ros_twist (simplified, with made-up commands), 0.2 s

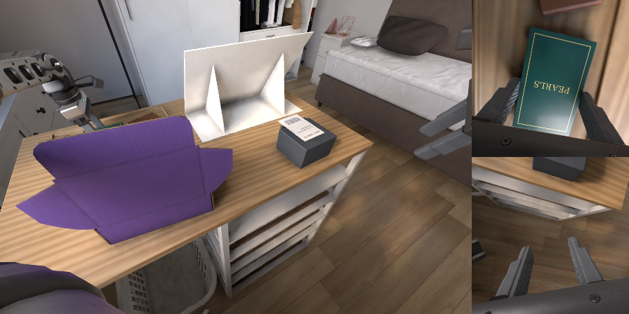R 473 -168 1030, 29 24 -93, 95 -19 25, 44. L 436 639 847, 13 -12 -98, -67 -74 0, 73. Base. Head 22 44. Camera 116 31 1239, 67 27 -70, 38 -93 0

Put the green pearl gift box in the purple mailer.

right_twist: {linear: {x: 0.000, y: 0.000, z: 0.000}, angular: {x: 0.00, y: 0.00, z: 0.00}}
right_gripper: {position: 0.044}
left_twist: {linear: {x: 0.003, y: -0.004, z: 0.129}, angular: {x: 0.00, y: 0.00, z: 0.00}}
left_gripper: {position: 0.066}
cmd_vel: {linear: {x: 0.000, y: 0.000}, angular: {z: 0.00}}
head: {pan: 0.00, tilt: 0.00}
